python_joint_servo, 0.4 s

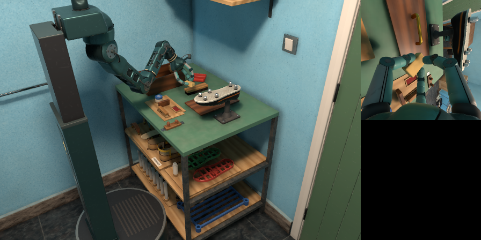R joints -30 34 91 -23 -97 129, 572 106 133, 24 -71 -66, -59 -65 48, 24, tips 0 -23 152, 11 7 149, -22 13 152. Torso joints 649. Base. Camera -256 -1260 913, 40 73 -55, 86 -51 -5
arm.servo_j([-0.515, 0.589, 1.594, -0.399, -1.687, 2.258])
arm.gripper.move(0.024)
arm.move_thumb(0.000, -0.023, 0.152)
arm.move_index(0.011, 0.007, 0.149)
arm.move_middle(-0.022, 0.013, 0.152)
torso.move(0.649)
base.move(0.000, 0.000, 0.000)

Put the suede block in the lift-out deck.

arm.servo_j([-0.593, 0.371, 1.798, -0.627, -1.755, 2.566])
arm.gripper.move(0.010)
arm.move_thumb(0.000, -0.017, 0.150)
arm.move_index(0.014, 0.008, 0.149)
arm.move_middle(-0.014, 0.010, 0.149)
